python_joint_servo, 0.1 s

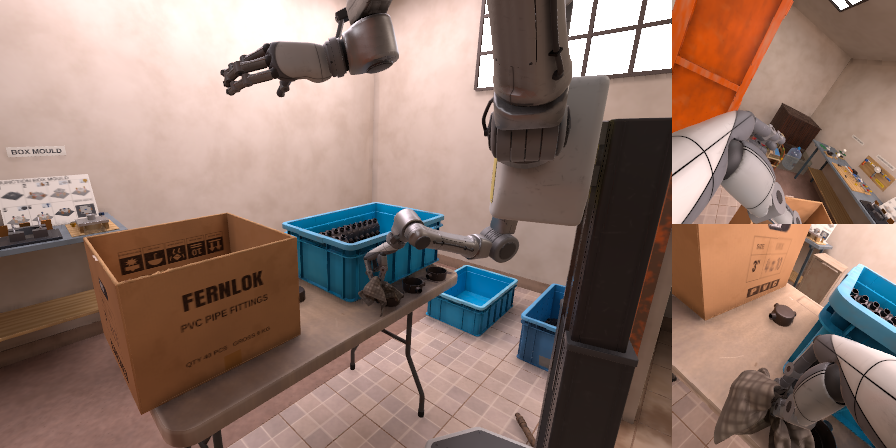R joints 4 14 -46 115 -8 -83 59, 463 -59 119, -10 17 -98, 99 -10 -11, 0, tips 17 39 135, 28 52 135, 7 53 136, -11 47 60. L joints -3 127 28 133 -125 76 -11, 538 379 706, 92 -14 -37, -18 -98 -8, 104, tips 9 10 133, 25 -112 135, 7 -113 135, -11 -113 131. Torso joints 866. Base. Camera 60 908 612, 48 -84 -26, -87 -50 -1
right.servo_j([0.074, 0.238, -0.806, 2.004, -0.144, -1.457, 1.022])
right.gripper.move(0.000)
right.move_thumb(0.017, 0.039, 0.135)
right.move_index(0.028, 0.052, 0.135)
right.move_middle(0.007, 0.053, 0.136)
right.move_ring(-0.011, 0.047, 0.060)
left.servo_j([-0.056, 2.223, 0.494, 2.316, -2.180, 1.330, -0.189])
left.gripper.move(0.104)
left.move_thumb(0.009, 0.010, 0.133)
left.move_index(0.025, -0.112, 0.135)
left.move_middle(0.007, -0.113, 0.135)
left.move_ring(-0.011, -0.113, 0.131)
torso.move(0.866)
base.move(0.000, 0.000, 0.000)

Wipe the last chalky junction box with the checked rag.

right.servo_j([0.244, 0.214, -0.951, 1.863, -0.138, -1.487, 1.162])
right.move_thumb(0.022, 0.077, 0.116)
right.move_index(0.020, 0.036, 0.127)
right.move_middle(0.005, 0.035, 0.126)
left.servo_j([-0.056, 2.225, 0.496, 2.315, -2.178, 1.330, -0.189])
torso.move(0.865)
